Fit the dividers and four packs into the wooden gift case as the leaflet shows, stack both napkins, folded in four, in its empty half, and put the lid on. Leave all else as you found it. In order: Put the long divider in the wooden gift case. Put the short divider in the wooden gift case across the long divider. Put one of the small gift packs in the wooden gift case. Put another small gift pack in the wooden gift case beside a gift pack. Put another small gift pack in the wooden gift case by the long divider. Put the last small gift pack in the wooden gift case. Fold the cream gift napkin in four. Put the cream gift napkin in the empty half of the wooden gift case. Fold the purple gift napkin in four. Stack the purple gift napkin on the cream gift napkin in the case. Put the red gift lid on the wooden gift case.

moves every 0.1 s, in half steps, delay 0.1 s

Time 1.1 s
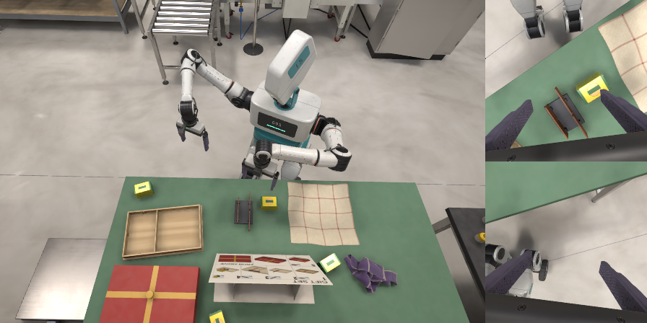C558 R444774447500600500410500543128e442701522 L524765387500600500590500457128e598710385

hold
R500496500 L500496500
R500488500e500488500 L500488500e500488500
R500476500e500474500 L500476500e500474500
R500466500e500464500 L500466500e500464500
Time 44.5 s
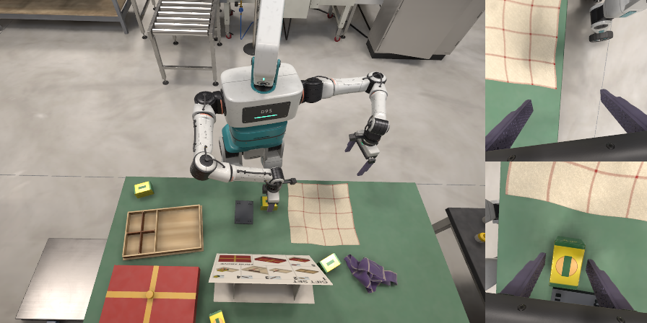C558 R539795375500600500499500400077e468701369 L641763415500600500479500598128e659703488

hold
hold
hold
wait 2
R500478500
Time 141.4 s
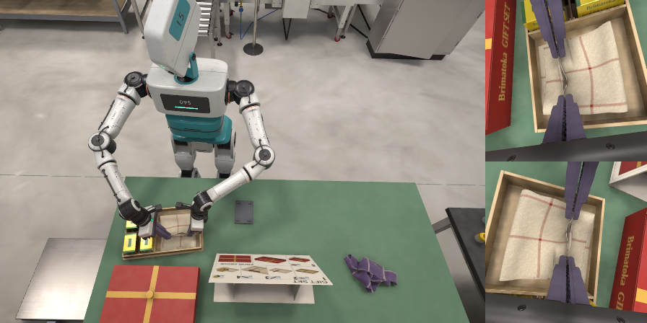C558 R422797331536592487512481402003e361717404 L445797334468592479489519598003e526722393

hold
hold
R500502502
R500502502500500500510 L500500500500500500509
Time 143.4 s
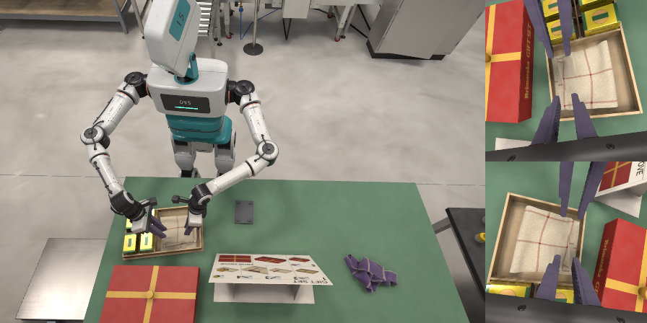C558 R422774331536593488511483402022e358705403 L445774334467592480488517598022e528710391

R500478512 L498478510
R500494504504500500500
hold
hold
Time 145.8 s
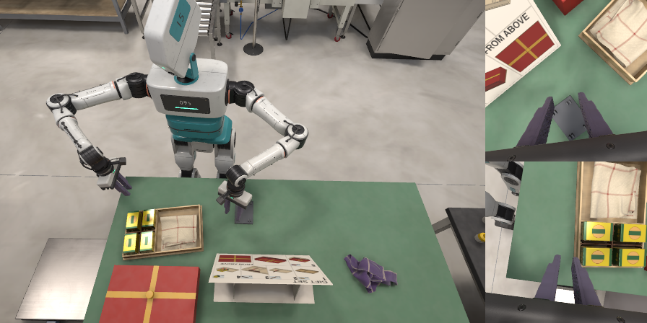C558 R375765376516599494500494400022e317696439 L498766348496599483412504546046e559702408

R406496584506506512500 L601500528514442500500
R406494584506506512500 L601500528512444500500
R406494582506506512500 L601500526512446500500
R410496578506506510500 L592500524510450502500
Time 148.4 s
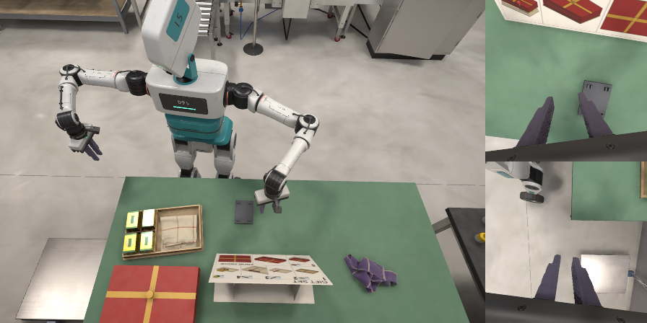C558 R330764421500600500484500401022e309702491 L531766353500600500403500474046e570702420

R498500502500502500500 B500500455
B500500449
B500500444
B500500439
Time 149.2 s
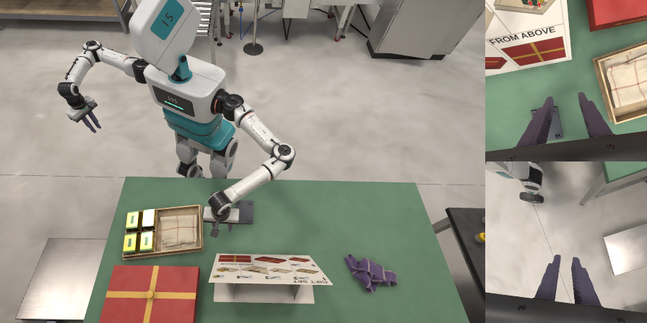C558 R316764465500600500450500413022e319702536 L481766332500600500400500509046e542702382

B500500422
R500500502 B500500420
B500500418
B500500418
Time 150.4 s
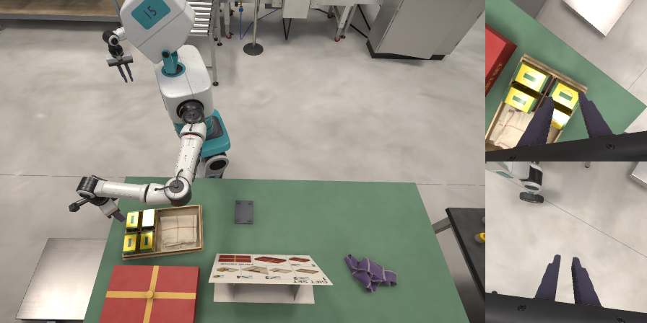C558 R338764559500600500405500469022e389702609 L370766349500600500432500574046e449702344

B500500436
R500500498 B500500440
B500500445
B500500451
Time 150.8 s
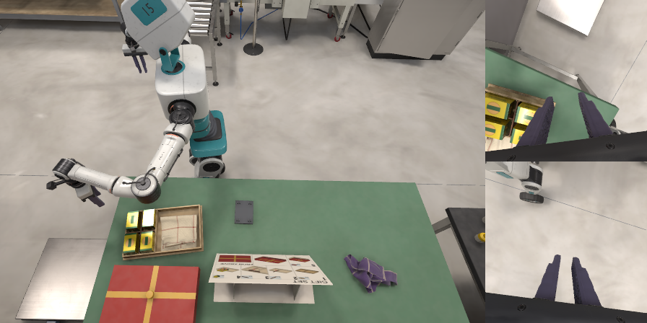C558 R355764578500600500401500489022e415702618 L345766366500600500448500585046e421702347

B500500457
L502500498 B500500462
R498500500 B500500468
B500500475
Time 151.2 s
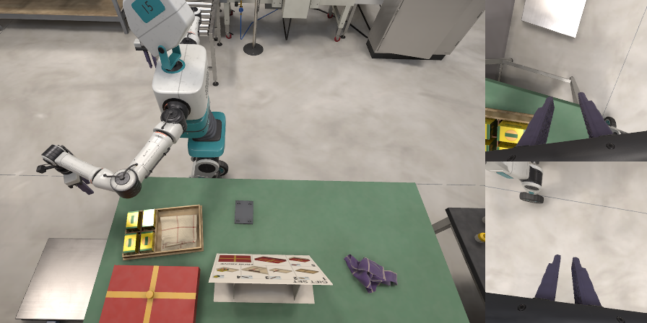C558 R368764589500600500400500501022e434702621 L331766380500600500460500591046e403702352

B500500482
R498500498 L502502498 B500500489
B500500495
L500500498 B497500499
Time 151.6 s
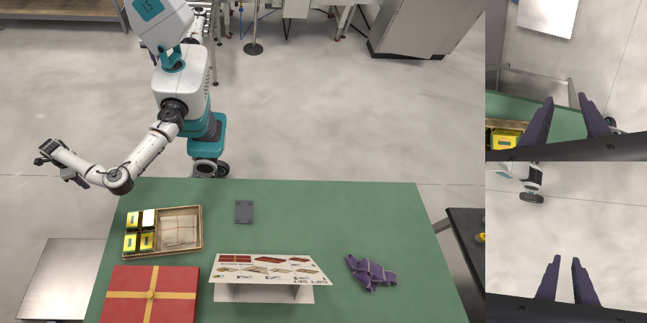C558 R373764593500600500400500506022e442702621 L327766386500600500464500593046e395702354

B492500500
B485500500
B478500500
B472500499
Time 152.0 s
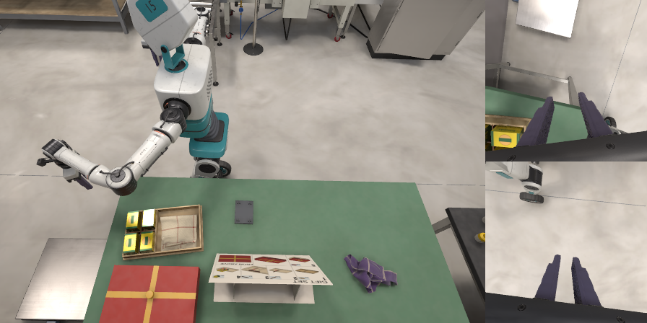C558 R377764592500600500400500506022e445702621 L331766385500600500464500593046e398702354

B467500499
R502500500 B461500499
B456500500
B451500499
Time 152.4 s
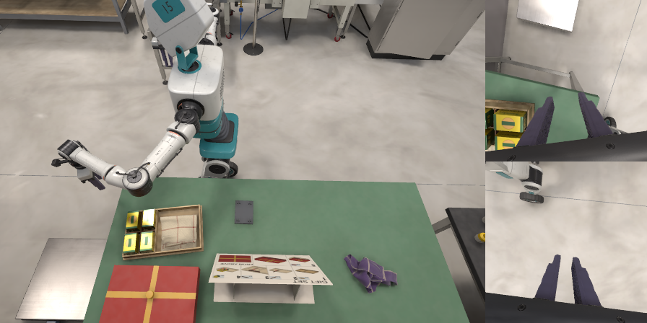C558 R393764592500600500400500507022e460702620 L346766385500600500464500593046e413702353

B447500499
B443500499
B439500499
B435500499
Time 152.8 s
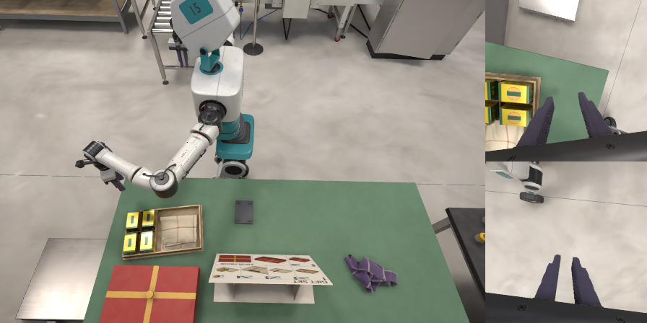C558 R418764590500600500400500507022e484702619 L371766383500600500465500594046e436702352

B433500499
B431500499
B430500499
B429500499
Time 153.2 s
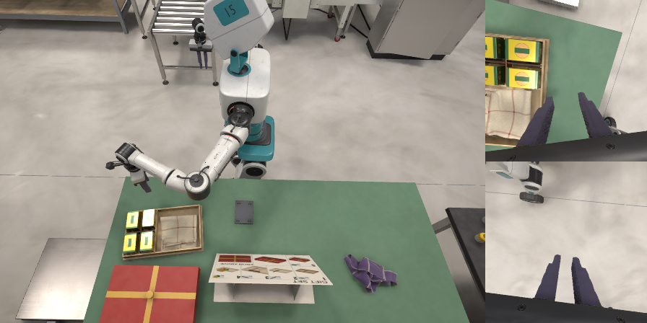C558 R449764588500600500400500507022e514702617 L401766382500600500465500594046e465702350

B429500499
B429500499
B430500499
B431500499
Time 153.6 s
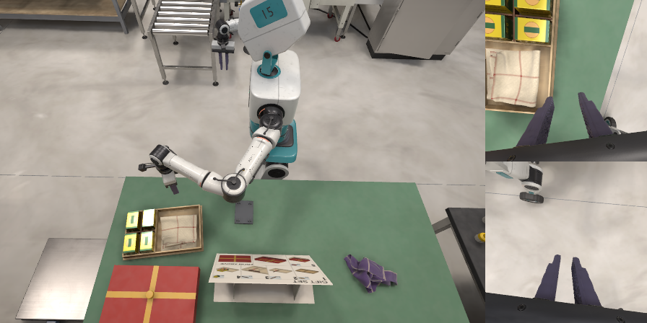C558 R481764586500600500400500508022e546702615 L432766380500600500465500594046e496702348

B433500499
B435500499
B438501499
B442501499
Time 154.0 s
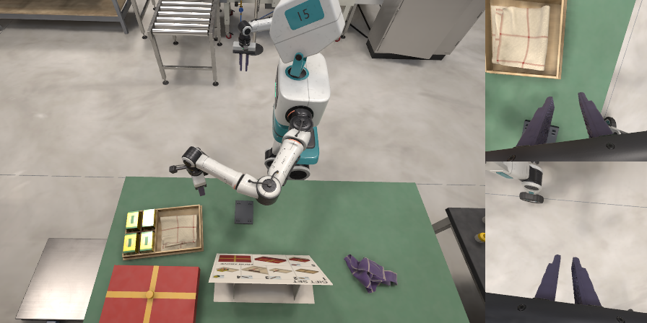C558 R511764585500600500400500508022e577702612 L461766378500600500465500594046e526702346

B446500499
B451500499
B456500499
B461500499
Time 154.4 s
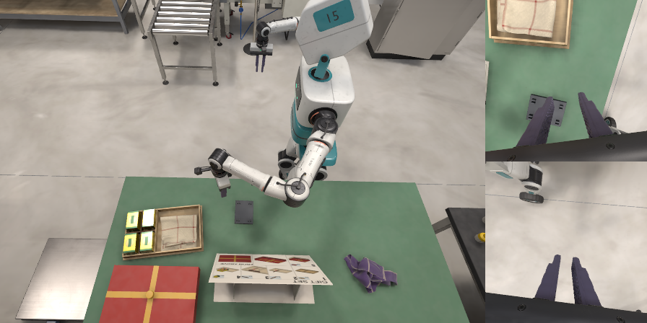C558 R534764583500600500400500508022e601702610 L484766377500600500466500594046e550702344

B466500499
B472500500
B478500500
B484500500
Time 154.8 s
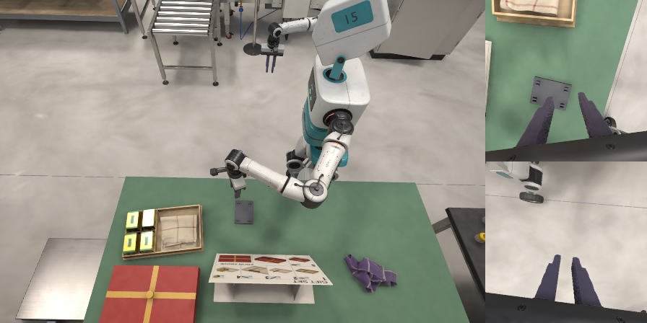C558 R549764582500600500400500508022e617702609 L498766376500600500466500594046e565702343

B490500500
hold
B500500505
B501500513
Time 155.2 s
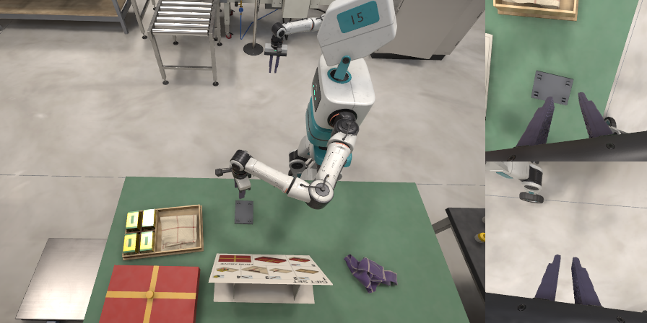C558 R552764581500600500400500508022e622702609 L502766375500600500466500594046e570702343

B500500523
R500498498500498500500 B499500532
L502500498 B499500540
R498500500 B500500548
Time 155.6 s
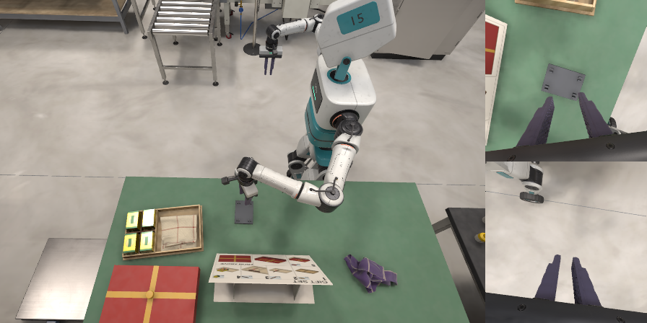C558 R543764575500600500400500499022e613702608 L510766366500600500458500591046e578702340

B500500555
B500500561
R500500498 B500500566
L502500498 B500500571
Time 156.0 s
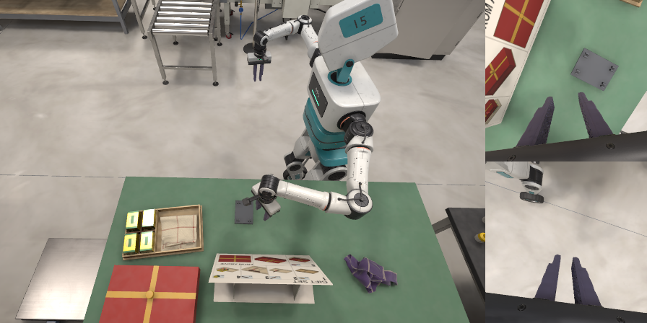C558 R526764559500600500402500482022e590702605 L530766347500600500443500582046e600702334

B500500575
B500500578
B500500579
B500500580
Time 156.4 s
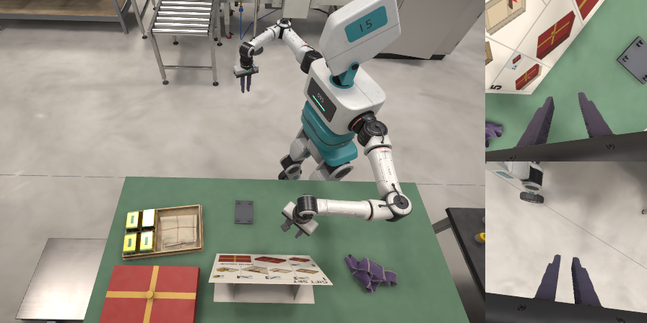C558 R508764534500600500409500459022e560701593 L562766329500600500425500567046e633702332

B500500579
B500500578
B500500576
B500500572
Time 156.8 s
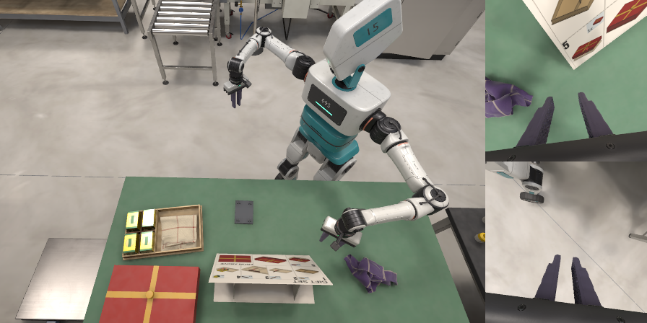C558 R496764504500600500421500438022e531701574 L598766318500600500411500547046e666702338

B500500567
B500500562
B500500556
L498500500 B500500550
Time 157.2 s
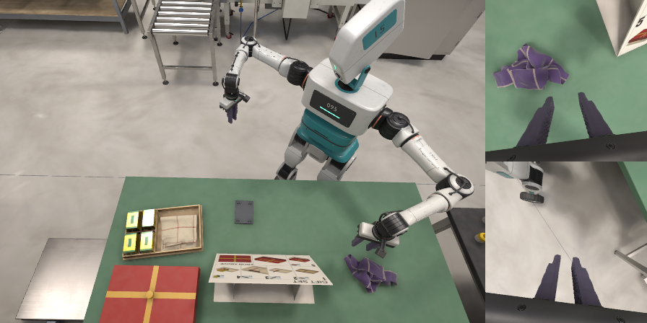C558 R492764477500600500435500424022e512701552 L629766316499600500404499528046e693702350

B500500542
R500500502 B500500534
B500500525
B500500516
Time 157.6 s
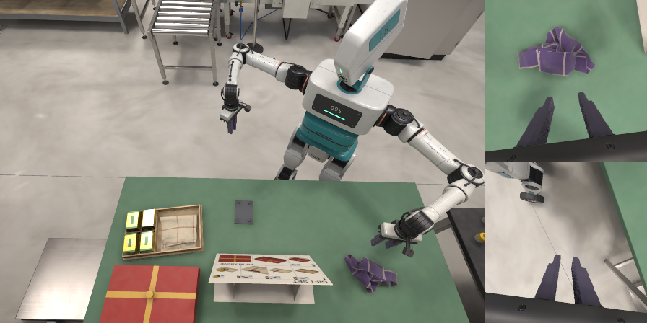C558 R492764461500600500445500416022e502702536 L648766317499600500401499516046e708702360

R500500502 L496500500 B500500507
Le498492498
hold
hold
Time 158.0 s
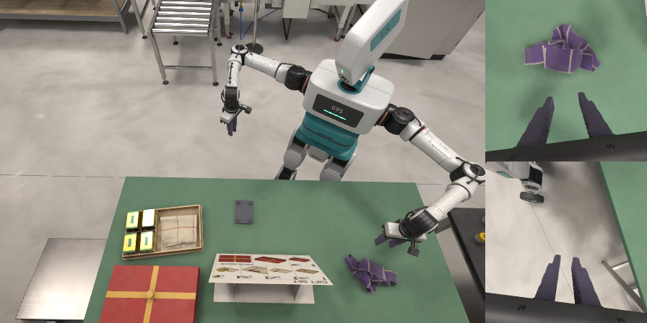C558 R492763459500600500447500415022e500701533 L650766318500600500401500514046e711702363

hold
hold
R500500500 L500494484
L501490468
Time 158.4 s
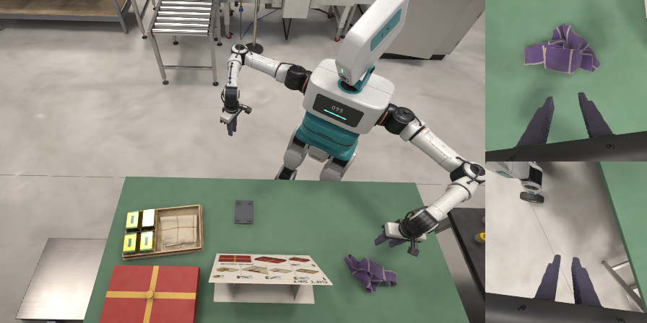C558 R492764459500600500447500415022e500701533 L651766318500600500401500514046e711701363

L499498464
L499508468
L500508482
hold
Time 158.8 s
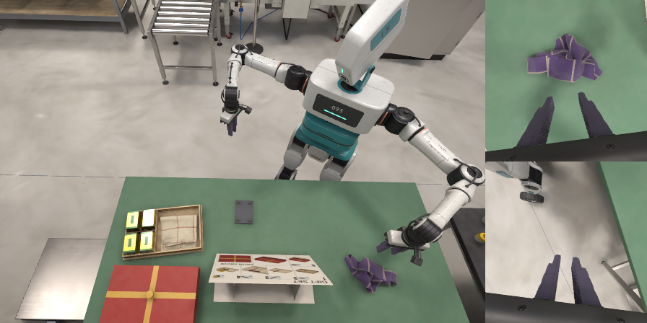C558 R492764459500600500447500415022e500701533 L650766310500600501401500514046e707701360

hold
L506502496498512498500
L510504492498526498497
L514506490500542500500
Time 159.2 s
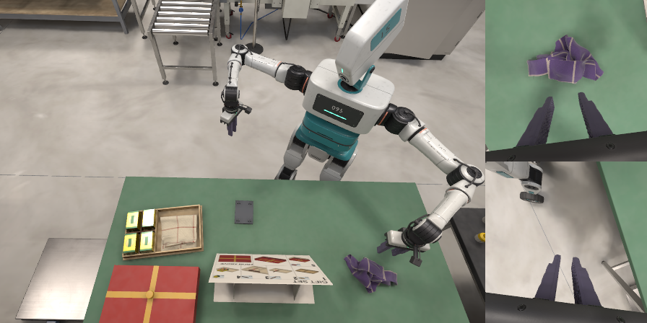C558 R492764459500600500447500415022e500701533 L651767310501600499402501520046e707702360

L520508488500556500500
L522508486498564498497
L522508486498568498494
L522510486498568498500
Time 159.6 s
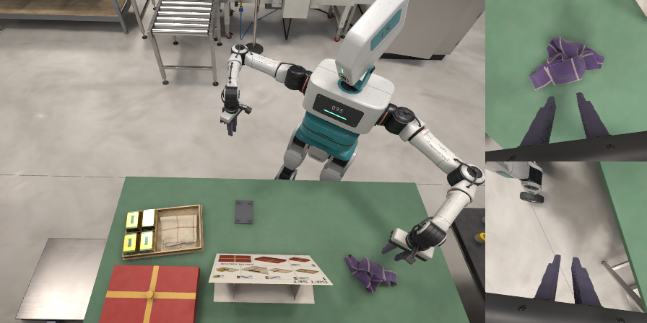C558 R492764459500600500447500415022e500701533 L655768307501600499420502560037e708702361

L524510484498568498497
L524508484498568500500
L522508484498568500497
L522510486498568498500
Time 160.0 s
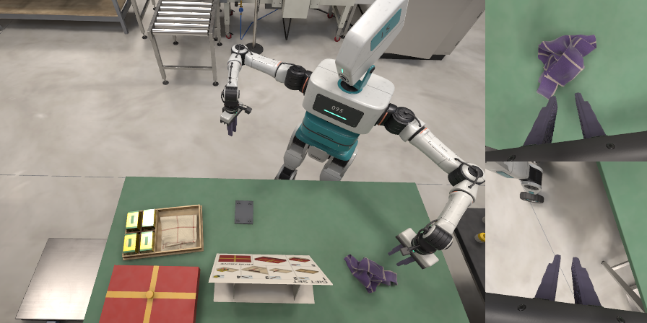C558 R492764459500600500447500415022e500701533 L661770304500600497461503592031e710703362

L522510486498568498500
L522508484498568500500e508496504
L522508484498568500500e508496506
L520508486498568500500e508500506
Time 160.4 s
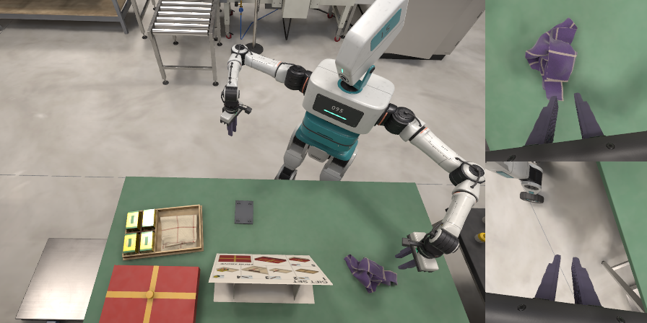C558 R492764459500600500447500415022e500701533 L666772300499600495512505599031e712703363

L522510486498568502500e508498504
L522510486498568502500e506500504
L522508486498568502500
L522508486498568502500
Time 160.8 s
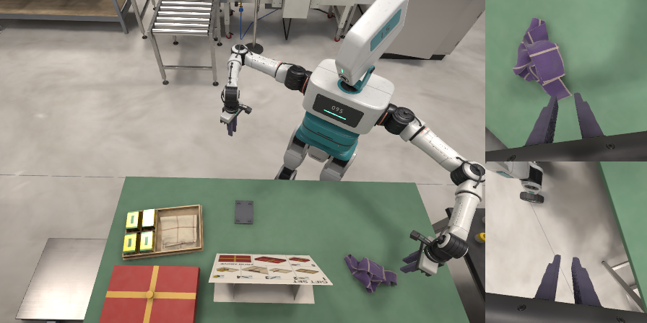C558 R492764459500600500447500415022e500701533 L670774297495600496560506580031e713703364

L522510486498568500500
L522512486498568500500
L520516486498566502500
L516540490498554502500
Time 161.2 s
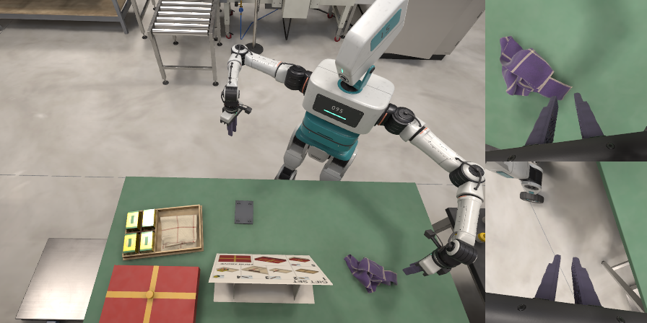C558 R492764459500600500447500415022e500701533 L675777294492600498592508540031e713704364

L512566494498538500500
L506564496498520500500
L502546498
L500524500
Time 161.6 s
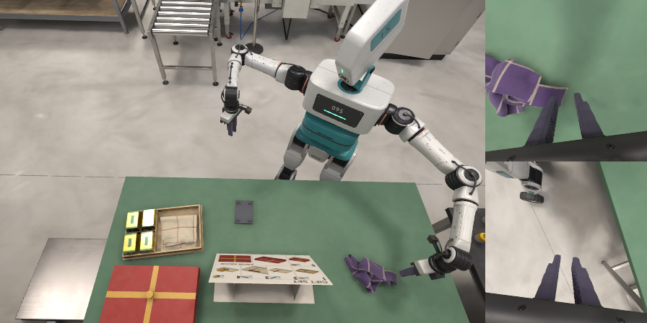C558 R492764459500600500447500415022e500701533 L678789293491600499598509516031e711707363

hold
L500500500
hold
L500502500
L500522500500502498500
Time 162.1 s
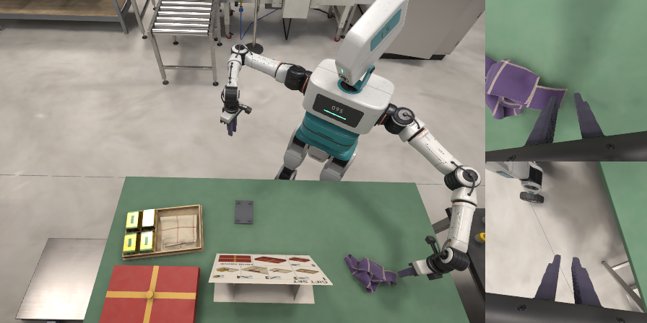C558 R492764459500600500447500415022e500701533 L678791293491600498598509516031e710708363

L498542500500506498500
L498546500500506500500
L500542502
L500532500
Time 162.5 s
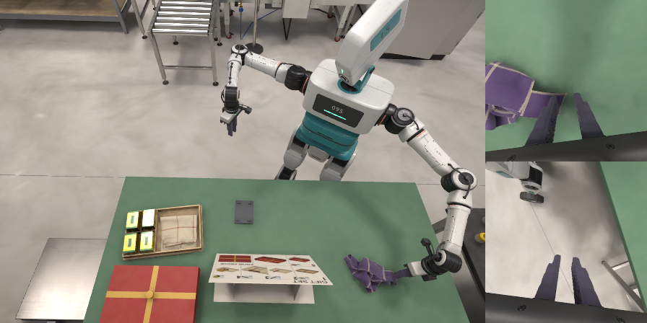C558 R492764459500600500447500415022e500701533 L677799293492600499599508513031e708711362

L500522500
L500512500
hold
hold
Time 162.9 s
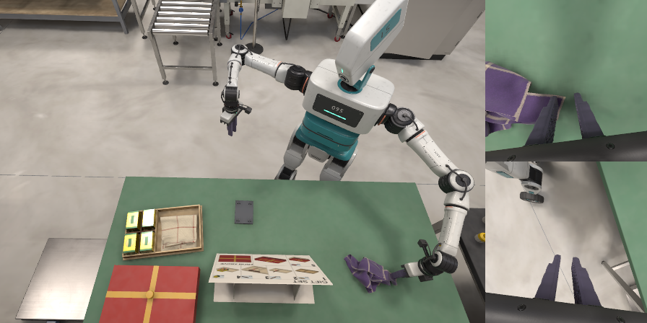C558 R492764459500600500447500415022e500701533 L677803293492600499599509513032e707713361

hold
L502504500500502500500
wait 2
L500504500500502500500
L500504500500502500495
hold
L500504500500502502489
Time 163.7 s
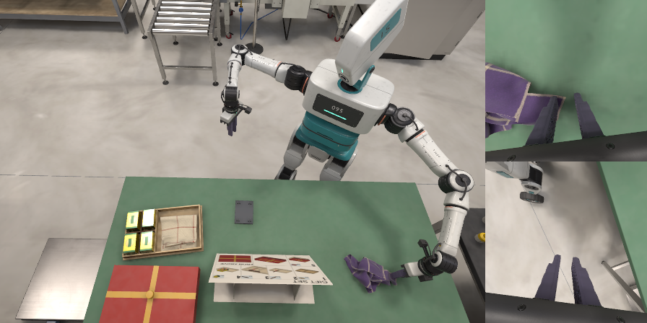C558 R492764459500600500447500415022e500701533 L677803293492600499599508512031e707713361

L498504498
L496506498498502504484
L488504498
L488504500500502506494
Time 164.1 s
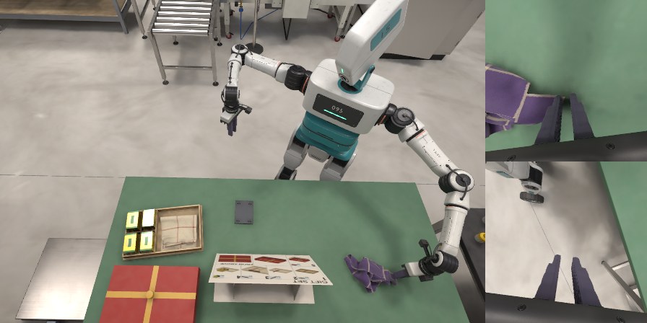C558 R492764459500600500447500415022e500701533 L678803293490600498599510511016e707713362

L486504500500502508500
L490504498498502508497
L486504498498502510500
L490504498498502512495
